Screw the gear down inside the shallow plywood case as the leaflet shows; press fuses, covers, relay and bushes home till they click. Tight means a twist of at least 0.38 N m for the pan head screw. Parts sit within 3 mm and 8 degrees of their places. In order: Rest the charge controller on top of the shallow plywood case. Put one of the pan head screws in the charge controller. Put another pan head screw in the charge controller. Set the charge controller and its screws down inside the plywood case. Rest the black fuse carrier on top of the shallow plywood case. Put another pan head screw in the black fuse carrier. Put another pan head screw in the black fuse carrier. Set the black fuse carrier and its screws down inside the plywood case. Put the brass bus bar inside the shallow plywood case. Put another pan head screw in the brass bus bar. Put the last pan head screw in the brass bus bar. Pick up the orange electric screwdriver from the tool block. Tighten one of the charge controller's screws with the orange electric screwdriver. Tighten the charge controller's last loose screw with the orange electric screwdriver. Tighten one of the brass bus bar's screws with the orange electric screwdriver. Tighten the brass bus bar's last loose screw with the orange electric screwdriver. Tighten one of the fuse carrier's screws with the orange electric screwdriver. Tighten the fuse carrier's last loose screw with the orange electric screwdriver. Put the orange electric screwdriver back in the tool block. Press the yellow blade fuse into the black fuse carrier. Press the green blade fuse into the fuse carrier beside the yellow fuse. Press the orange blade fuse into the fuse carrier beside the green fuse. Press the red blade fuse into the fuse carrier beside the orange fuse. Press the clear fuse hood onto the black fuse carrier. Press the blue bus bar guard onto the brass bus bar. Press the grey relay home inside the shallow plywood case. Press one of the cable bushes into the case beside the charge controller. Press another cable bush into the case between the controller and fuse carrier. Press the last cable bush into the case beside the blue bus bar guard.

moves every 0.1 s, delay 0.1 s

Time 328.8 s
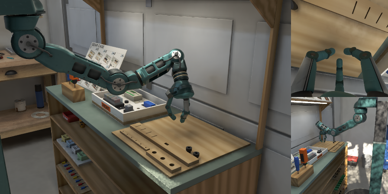C519 R536621523497600501469498595028t500477653i519511652m481511653e472581521

R508505448500512499500
R506505448499512499500
R504506449499512499500
R502506455499511499500
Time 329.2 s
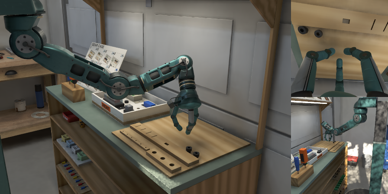C519 R539623501499600501486499599028t500477653i519511652m481511653e474581509

R501506461499509499500
R500506470499507499500
R499506479499505499500
R499503489
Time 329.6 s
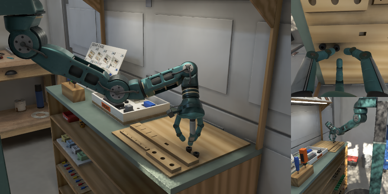C519 R539626487500600500497500600028t500477653i519511652m481511653e474582502

hold
hold
hold
hold
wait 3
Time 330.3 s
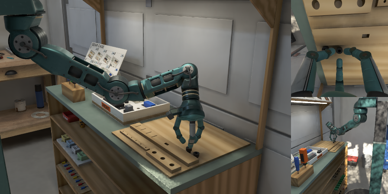C519 R539626486500600500498500600028t500477653i519511652m481511653e474582502

R501507501
R501513500t500503500i498499500m503498500
R500513500t500505500i496498500m505497500
R500509500500501500500t500505500
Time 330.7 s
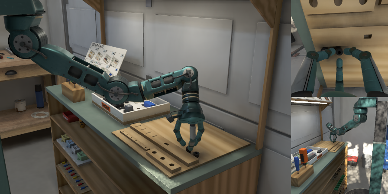C519 R540630486500600500498500600024t500480653i518510652m483510653e474583502

R500505500t500503499i496498499m504498499
R500502500500500500500t500509496i489494494m511494494
Rt500513493i483490490m516490490
Rt500514493i482490490m518490489
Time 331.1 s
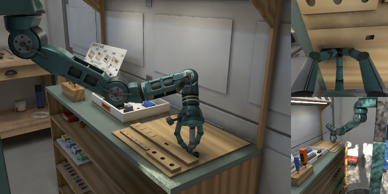C519 R540632486500600500498500600016t500483652i514508651m487508651e474583502

Rt500516492i480489488m519489488
Rt500517492i480488488m520488488
R500498501t500517491
R500491506500499500500t500518491
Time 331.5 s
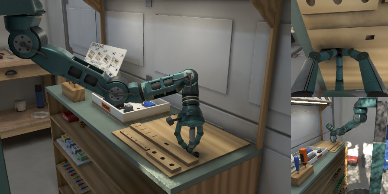C519 R540632486500600500498500600015t500483652i514508651m487507651e474583502

R500483514499497500500t500517491i481489488m519489488
R499481528498493500500t500516492i482489489m518489489
R497483542498489500500i483490490m517490489
R495486551497487500500i484490490m516490490
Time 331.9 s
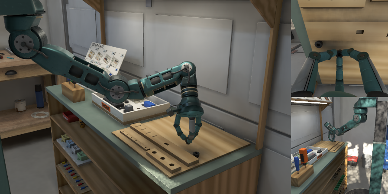C519 R539624498500600498488502599000t500491648i506504647m494503648e473583508

R493489554497487500500t500492504i508505505m491505505
R490490554497487500500
R488491554497486499500
R485492554497486499500
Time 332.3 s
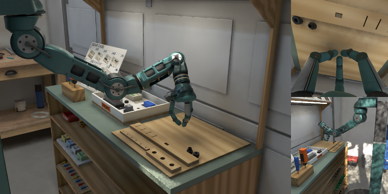C519 R535620521502600493469507595014t500484652i513508652m487508652e469585522

R483493554497486499500
R480494553497486499500
R478495552497486498500
R476495551497485498500
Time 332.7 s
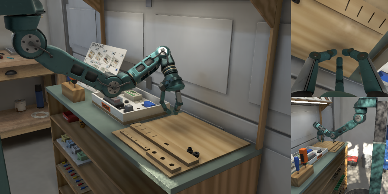C519 R527617544506599489450513585016t500484652i514508652m486508652e462587535

R474496549497485498500
R471498549498486498500
R469499547498486498500
R467500546498485498500
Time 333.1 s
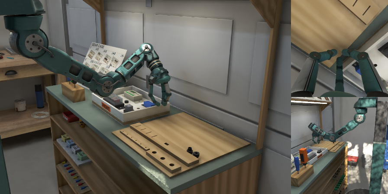C519 R515616565513598487433518572016t500484652i514508652m486508652e451590545

R465503543498485498500
R462506542498485498500
R462509539498486498500
R465514534498487498500
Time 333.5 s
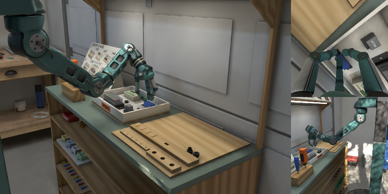C519 R499618583519597487419523555016t500484652i514508652m486508652e439594552

R471518527499489498500
R480520516500493499500
R490519508500497499500
R496512503
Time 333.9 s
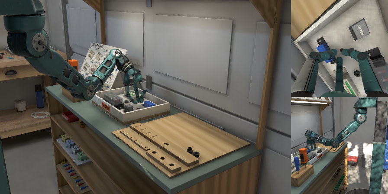C519 R490626591523597488414526545016t500484652i514508652m486508652e431598553

hold
R500500500
hold
R501498501501500500500t500497500i503502500m497502500
R506492505505502499500
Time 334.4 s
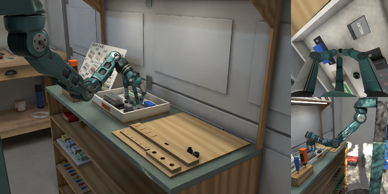C519 R490627592523597488414526545018t500483652i515509652m485509653e431598553

R512486509509506497500t500497500
R520485511514511496500
R525487510519516495500
R529488507522519495500
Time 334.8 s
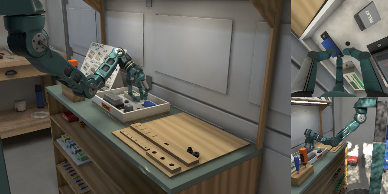C519 R498621597528596504424519562023t500480652i517510652m483510653e435594554

R531489504523521494500
R533489500523523494500
R533490497522523494500
R533490494521523494500
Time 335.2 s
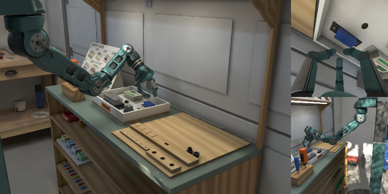C519 R512616598541588524450499587023t500480652i517510652m483510653e442592552

R533490491521524495500
R534489487521524495500
R534489484520524494500
R533490480520525494500
